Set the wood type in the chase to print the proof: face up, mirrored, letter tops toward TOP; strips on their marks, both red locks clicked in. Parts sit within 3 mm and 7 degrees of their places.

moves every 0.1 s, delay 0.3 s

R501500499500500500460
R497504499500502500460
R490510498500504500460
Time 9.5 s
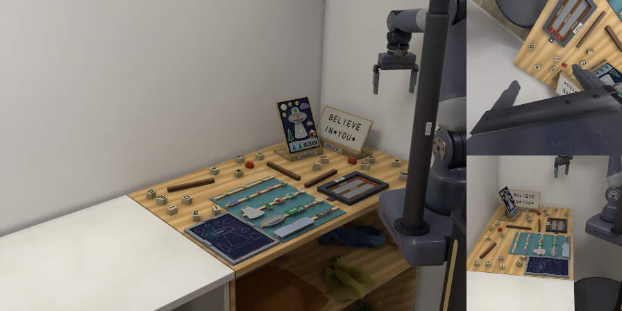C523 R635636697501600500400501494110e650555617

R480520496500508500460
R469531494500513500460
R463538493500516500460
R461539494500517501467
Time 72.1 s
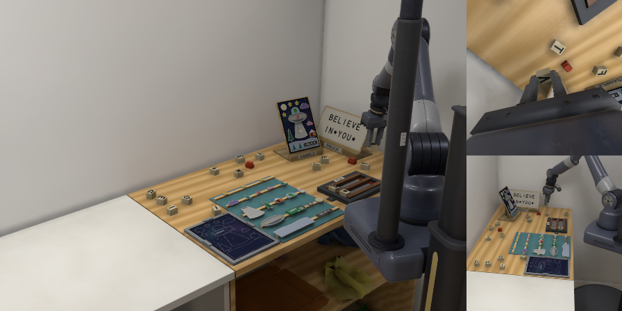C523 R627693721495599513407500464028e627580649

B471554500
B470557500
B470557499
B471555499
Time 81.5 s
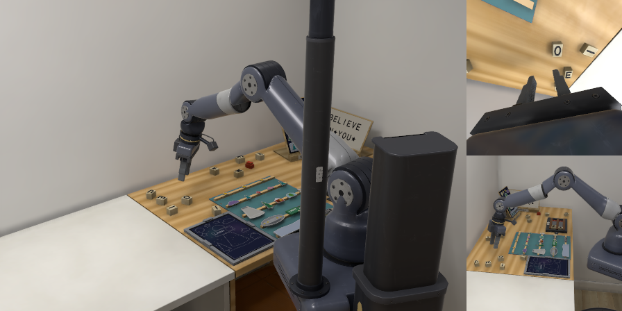C523 R457693660479598507477502403037e521600599

R484516500
R495511500
R499503500500500501500
hold
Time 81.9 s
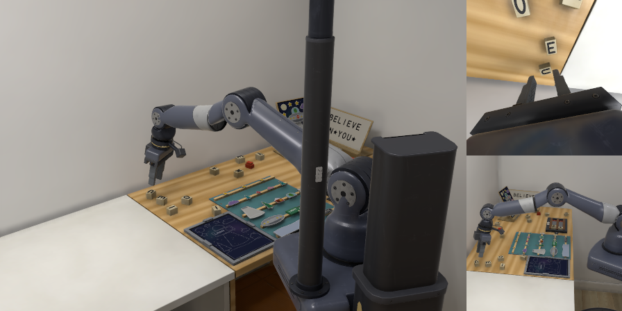C523 R437697659478597509464501407037e509618599

hold
hold
hold
R502499500
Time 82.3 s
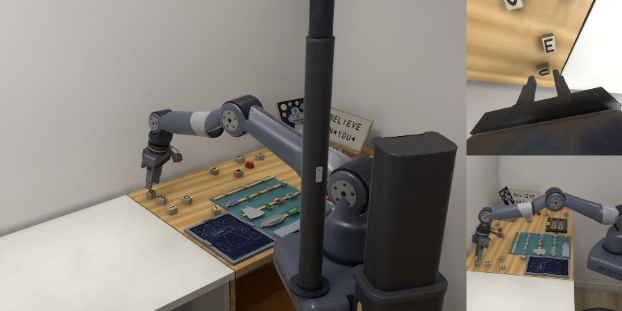C523 R435700660478597509463500407037e508621599

R503499500
hold
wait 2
R497505500
R493512501500499500500
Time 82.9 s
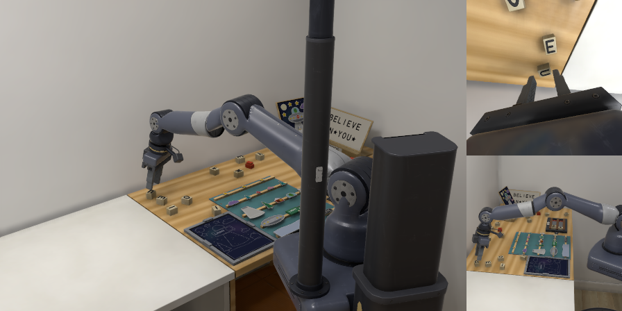C523 R435700660478597509463500407037e509621599

R493516501
R496514501
R499508500
hold
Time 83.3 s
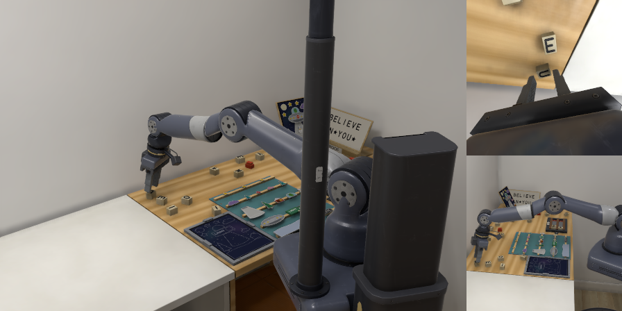C523 R433704660478597509464500407037e508625600

hold
hold
R501498500500500501483
hold
hold
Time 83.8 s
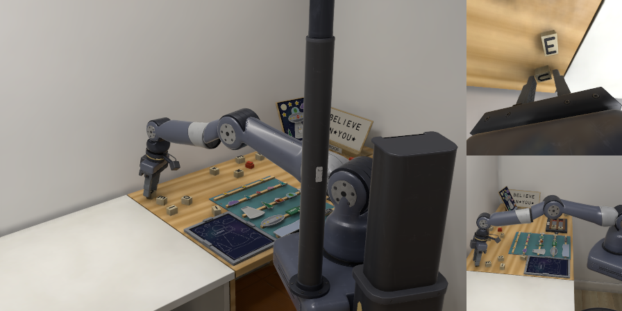C523 R432707661478597509464500407037e507631600

hold
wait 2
R504489498
R508477497500501499500
R521466497499505499500
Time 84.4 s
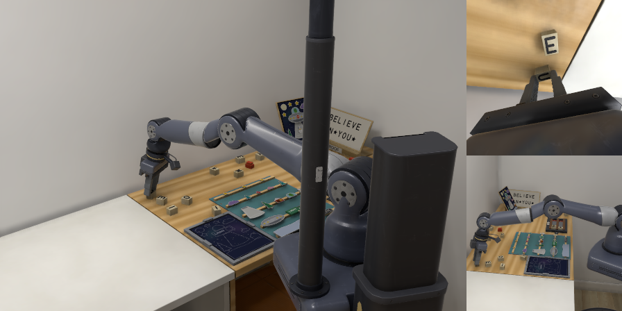C523 R432707661477597509464500407028e507631600

R537465496498510498500
R552474497496516497500
R561491498495520496500
R565499500495523495500
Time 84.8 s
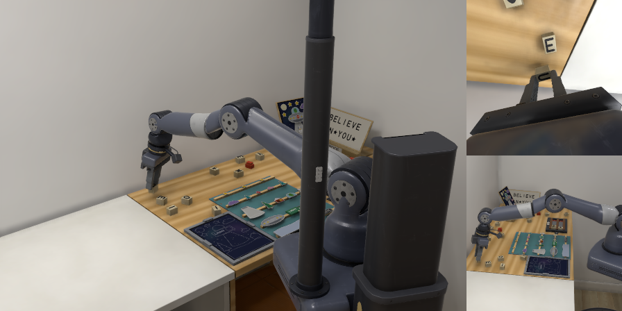C523 R436700660478597509461500408028e509620599

R565499500495523494500
R565499499496523494500
R566500499496524495500
R565499499497524495500
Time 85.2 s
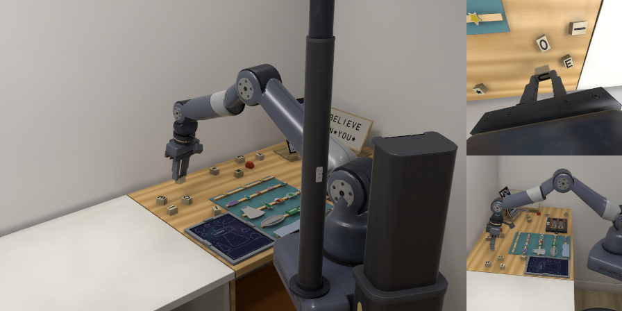C523 R461693659485599508437497423028e521598598

R565499499498524494500
R566499500498524494500
R566499500499524494500
R564499500500523494500
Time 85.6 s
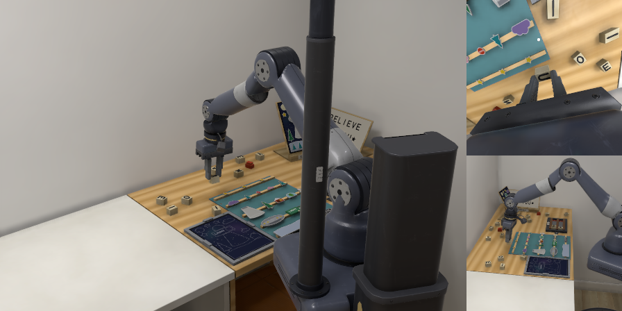C523 R488693659495600506414499450028e532588598

R564499499500523494500
R565499499500524494500
R565499500501524494500
R566499500502523494500
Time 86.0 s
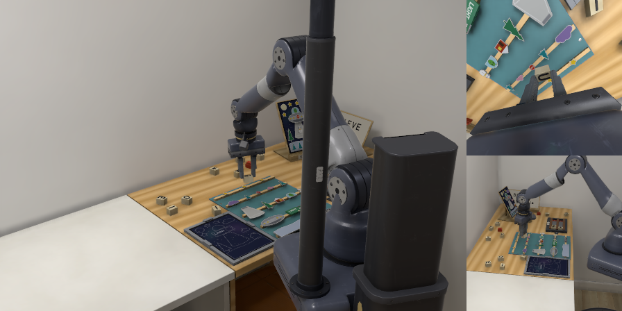C523 R516693659505600505402506483028e544581598

R565499500503523493500
R564499499503523493500
R564499500504523493500
R565499500504523493500
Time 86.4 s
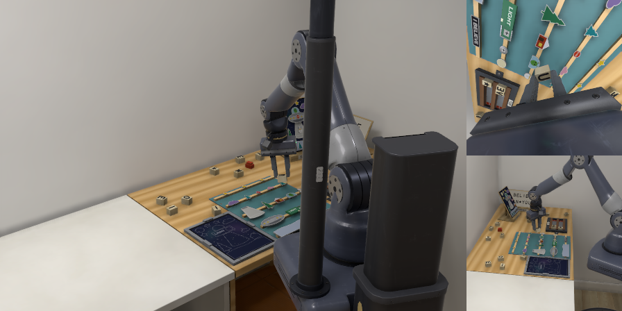C523 R545693659514599502403514519028e555577599

R564499500505523494500
R562501500505521494500
R555504500505519494500
R540510500503513495500
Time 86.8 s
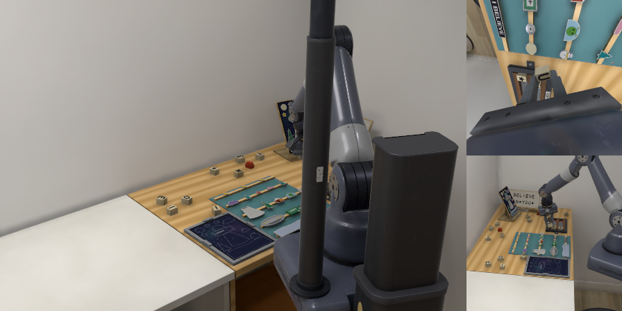C523 R572693659524597501417521552028e566576600

R523513500502506497500
R510509499
R502503499
hold
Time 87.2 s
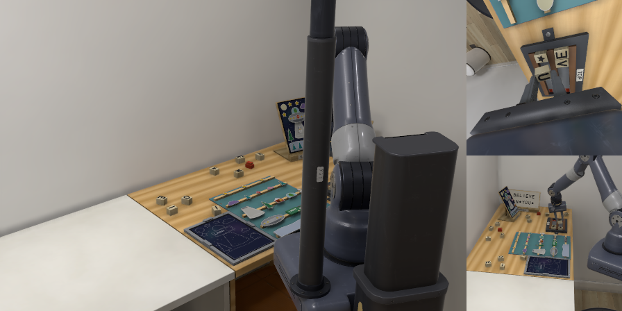C523 R595695658531595499436522573028e575577602

hold
hold
hold
hold
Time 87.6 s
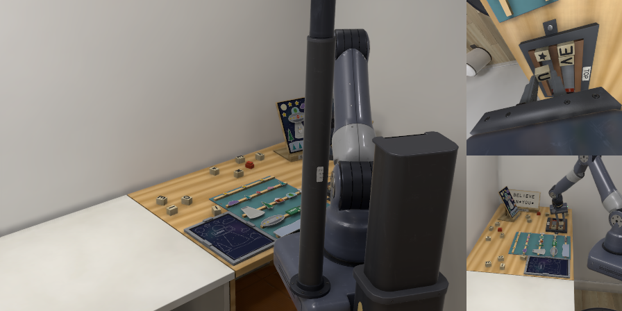C523 R598698658533594499437522575028e576579604

R499500500
hold
R500499499
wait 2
R499500499
R497500498501501500500
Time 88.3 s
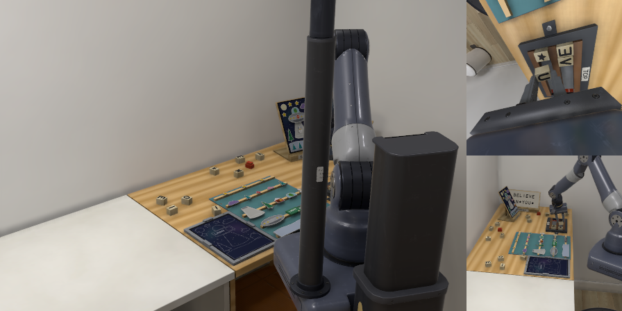C523 R598698658533594499437522575028e576579604

R497504498
R499508499
R501510499
R500507500
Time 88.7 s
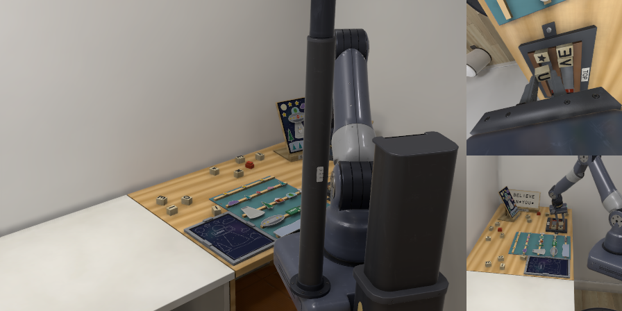C523 R597698658533594500438522575028e576579604

R499504501
hold
R499500501501500501500
R500500500503500503500
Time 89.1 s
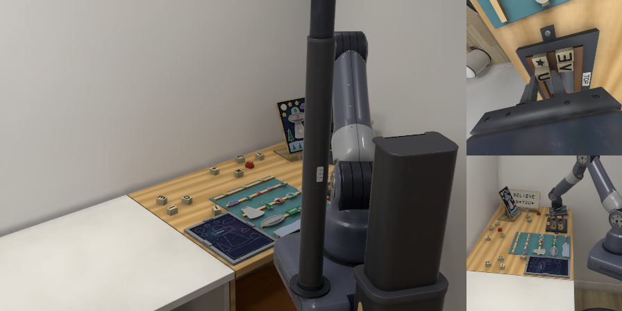C523 R596702658533595500438522575028e576581605

R501501499507500506500
R501503498510500508500
R500505496510500508500
R500505496509500507500
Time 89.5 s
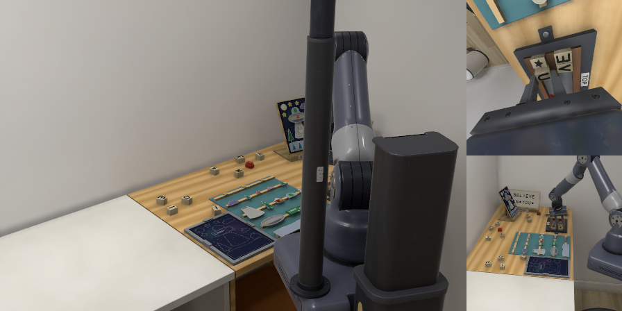C523 R596702659530595503437518576028e576581605

R499505497505500505500
R499505498
R499504498
hold
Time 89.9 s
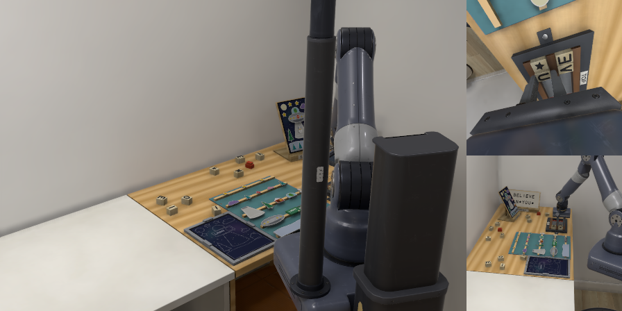C523 R596704657519597516436500577028e580577602

hold
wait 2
R499499498
hold
hold
